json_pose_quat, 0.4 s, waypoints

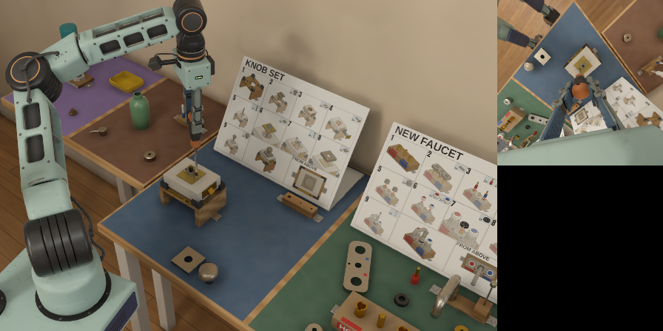R 505 -18 1098, -1 2 -100, 66 75 0, 31. Base. Camera -475 -615 1963, 68 31 -66, 42 -91 1
{"arm": {"position": [0.505, -0.018, 1.098], "rotation": [0.009, -0.352, -0.936, -0.005], "gripper": 0.031}, "base": [0.000, 0.000, 0.000]}

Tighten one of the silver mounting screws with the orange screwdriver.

{"arm": {"position": [0.506, -0.017, 1.104], "rotation": [0.006, -0.336, -0.942, -0.007], "gripper": 0.000}}
